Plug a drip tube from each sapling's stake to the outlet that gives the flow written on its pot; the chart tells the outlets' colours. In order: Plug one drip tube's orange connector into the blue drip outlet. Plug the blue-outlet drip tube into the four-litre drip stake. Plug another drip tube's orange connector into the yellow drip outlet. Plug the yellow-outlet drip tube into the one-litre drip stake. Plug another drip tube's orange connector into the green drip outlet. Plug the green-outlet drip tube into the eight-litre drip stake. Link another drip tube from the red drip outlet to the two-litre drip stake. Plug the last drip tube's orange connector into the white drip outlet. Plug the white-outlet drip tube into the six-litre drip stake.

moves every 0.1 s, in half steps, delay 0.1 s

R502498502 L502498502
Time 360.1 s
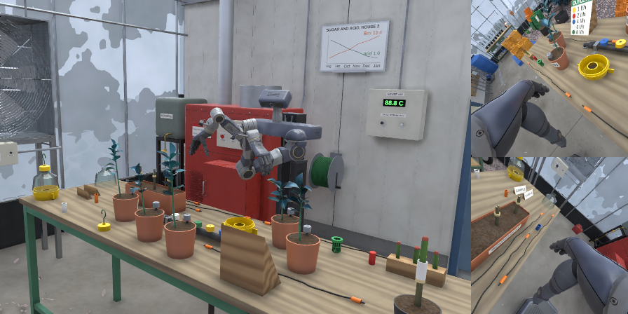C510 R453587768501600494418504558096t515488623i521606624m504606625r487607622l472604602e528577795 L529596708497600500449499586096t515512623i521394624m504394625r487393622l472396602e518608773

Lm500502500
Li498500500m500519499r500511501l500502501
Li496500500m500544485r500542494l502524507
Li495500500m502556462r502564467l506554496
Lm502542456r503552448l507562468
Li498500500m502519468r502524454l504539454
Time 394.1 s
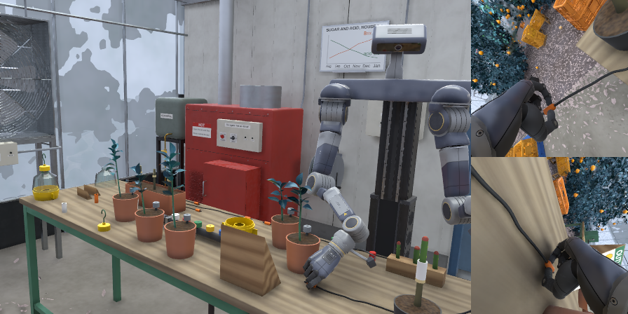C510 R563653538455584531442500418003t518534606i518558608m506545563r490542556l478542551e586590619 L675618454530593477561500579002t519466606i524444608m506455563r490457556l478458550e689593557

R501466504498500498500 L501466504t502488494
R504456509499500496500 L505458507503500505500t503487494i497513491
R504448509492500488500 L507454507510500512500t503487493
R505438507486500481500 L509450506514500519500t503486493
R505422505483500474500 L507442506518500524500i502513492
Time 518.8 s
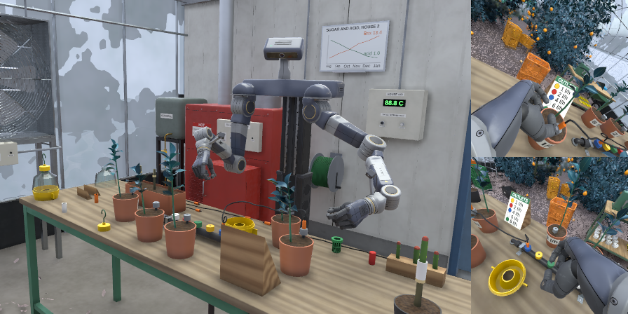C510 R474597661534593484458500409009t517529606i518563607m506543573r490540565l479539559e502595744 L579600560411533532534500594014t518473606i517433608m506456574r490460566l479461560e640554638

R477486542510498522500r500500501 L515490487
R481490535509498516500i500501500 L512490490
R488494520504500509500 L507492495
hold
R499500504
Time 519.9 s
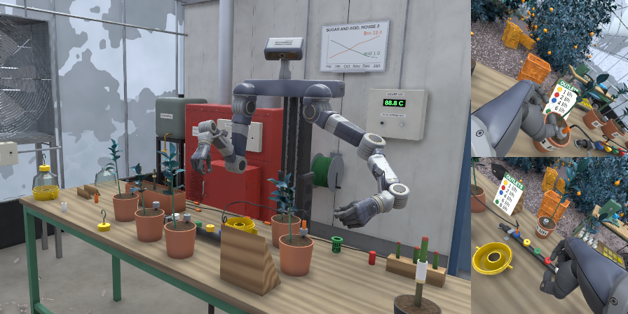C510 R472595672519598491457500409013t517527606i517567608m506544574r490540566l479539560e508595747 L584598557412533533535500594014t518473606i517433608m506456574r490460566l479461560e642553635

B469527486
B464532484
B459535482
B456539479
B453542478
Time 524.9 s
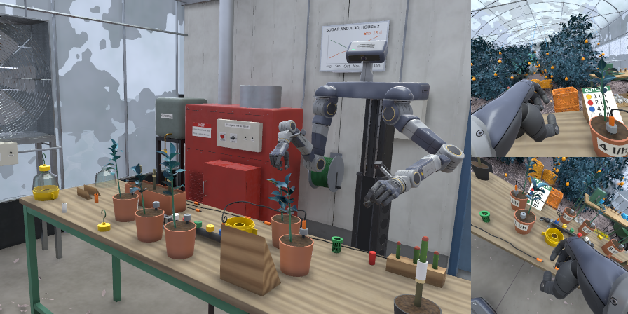C510 R560594701516598487437500422013t517527606i517567608m506544574r490540566l479539560e612595766 L608592557433572481534552578014t518473606i517433608m506456574r490460566l479461560e715561631

L516534513504500448500e489490485
L521528517506502450500e491486484
L525524519505502454500e488490487
L529518520505502456500e490490490
L531514519504502460500e490490490
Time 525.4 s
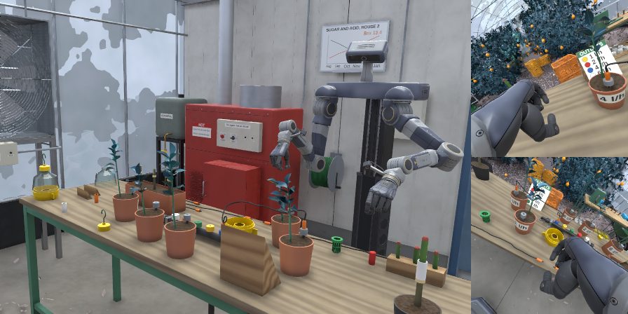C510 R560594701516598487437500422013t517527606i517567608m506544574r490540566l479539560e612595766 L615601561472595485554529579014t518473606i517433608m506456574r490460566l479461560e713559628

L531510519503502464500e490492490
L531504519503502466500e490494490
L527500518504500470500e490494490
L525500515503500476500e491494492
L522498515502502480500e493494494
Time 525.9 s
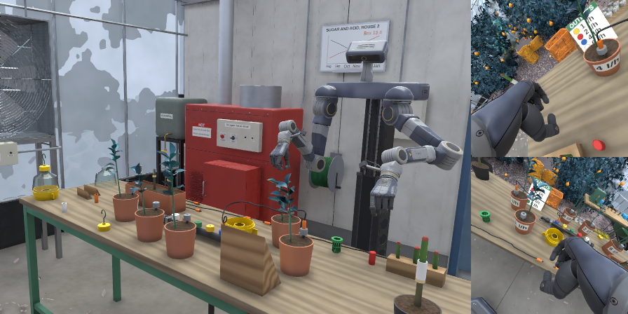C510 R560594701516598487437500422013t517527606i517567608m506544574r490540566l479539560e612595766 L624603565501599488560509579014t518473606i517433608m506456574r490460566l479461560e711558626

L516496513503502484500e493496494
L512496511502500488500e493498494
hold
L504498503500500498500
hold
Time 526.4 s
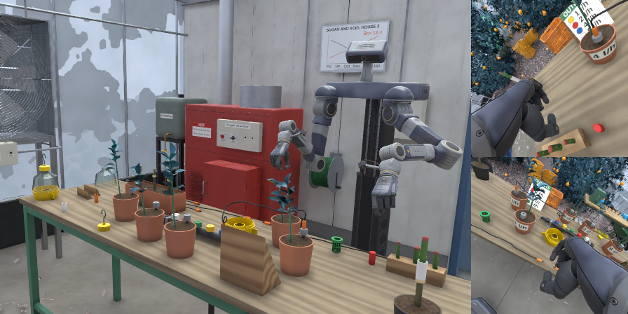C510 R560594701516598487437500422013t517527606i517567608m506544574r490540566l479539560e612595766 L627603567510599489561502579014t518473606i517433608m506456574r490460566l479461560e710557625

hold
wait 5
B501498503
B503488515
L499496504 B507474533
B511461548
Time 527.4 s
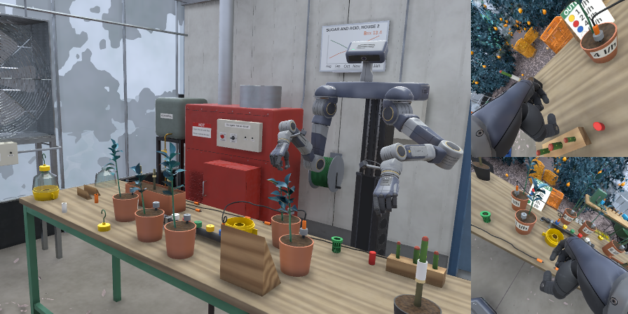C510 R560594699516598488440500420013t517527606i517567608m506544574r490540566l479539560e606595766 L631604567510599490559502581014t518473606i517433608m506456574r490460566l479461560e712557631

B513454556
B513454558
B512459552
B509470538
B504485520
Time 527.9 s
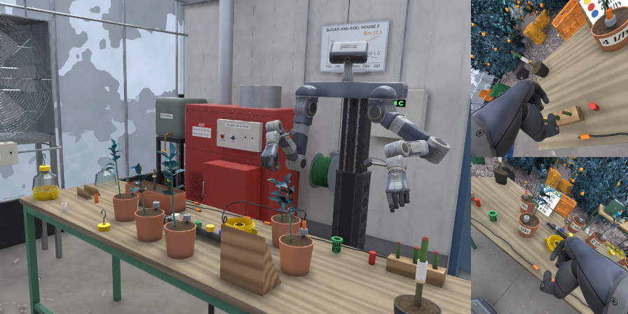C510 R548594694519598490457500410013t517527606i517567608m506544574r490540566l479539560e583595767 L644602578512599492541502591014t518473606i517433608m506456574r490460566l479461560e713557655

hold
hold
hold
hold
hold
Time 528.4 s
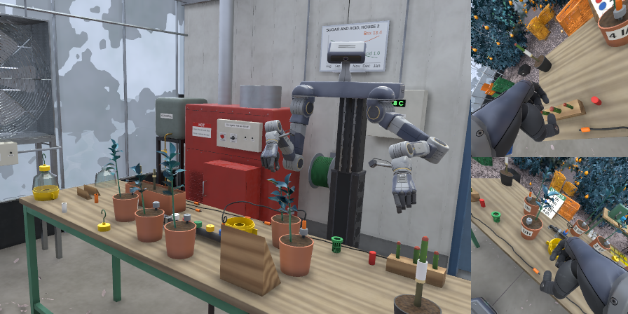C510 R550594691518598491459500409013t517527606i517567608m506544574r490540566l479539560e582595767 L648603578512599493539502592014t518473606i517433608m506456574r490460566l479461560e713557656

L493496505
hold
hold
hold
R502502500 L502500502
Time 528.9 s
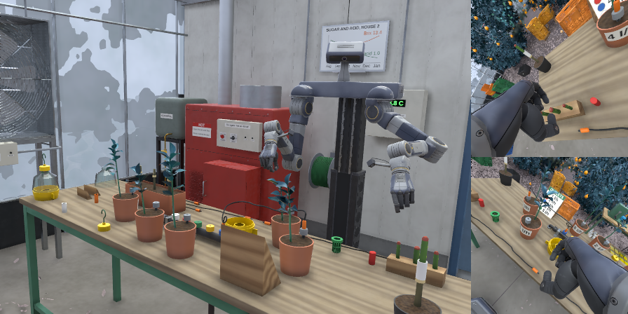C510 R549594692519598491459500409013t517527606i517567608m506544574r490540566l479539560e582595767 L647603578512599492540502592014t518473606i517433608m506456574r490460566l479461560e713557656

R495516495503502505500 L501510506498502498500
R490532488506504511500 L504522509495504493500
R489544484509506516500 L508534512494508491500
R490550480512508521500 L509542514494510489500
R492556478515510526500 L511548515493510484500
